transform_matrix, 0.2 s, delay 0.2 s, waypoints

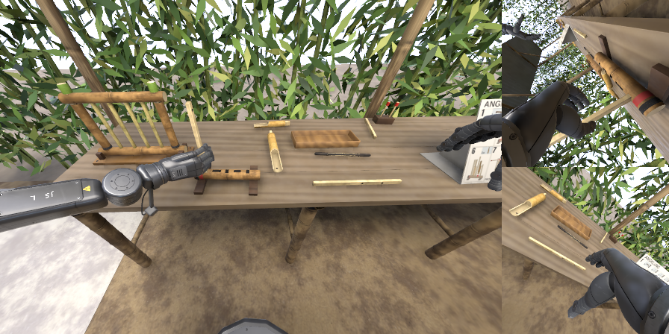R 452 -425 255, 0 0 -100, 100 0 0, 96, tips 15 -12 123, 21 106 124, 4 106 125, -13 107 122, -28 104 102. L 579 201 151, 98 -1 -17, 1 100 4, 34, tips 15 -22 125, 21 -72 125, 4 -72 125, -13 -72 121, -28 -74 109. Base. Camera 165 5 488, 73 5 -68, 6 -100 -1
right matrix: 0.000 1.000 -0.002 0.452 1.000 0.000 0.002 -0.425 0.002 -0.002 -1.000 0.255; gripper: 0.096; thumb: 0.015 -0.012 0.123; index: 0.021 0.106 0.124; middle: 0.004 0.106 0.125; ring: -0.013 0.107 0.122; little: -0.028 0.104 0.102
left matrix: -0.173 0.013 0.985 0.579 0.042 0.999 -0.006 0.201 -0.984 0.041 -0.174 0.151; gripper: 0.034; thumb: 0.015 -0.022 0.125; index: 0.021 -0.072 0.125; middle: 0.004 -0.072 0.125; ring: -0.013 -0.072 0.121; little: -0.028 -0.074 0.109
base: 0.000 0.000 0.000

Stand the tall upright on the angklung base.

right matrix: 0.000 1.000 -0.001 0.452 1.000 0.000 0.001 -0.425 0.001 -0.001 -1.000 0.255
left matrix: -0.175 0.018 0.984 0.557 0.042 0.999 -0.010 0.202 -0.984 0.040 -0.175 0.156; index: 0.021 -0.071 0.126; little: -0.028 -0.073 0.109
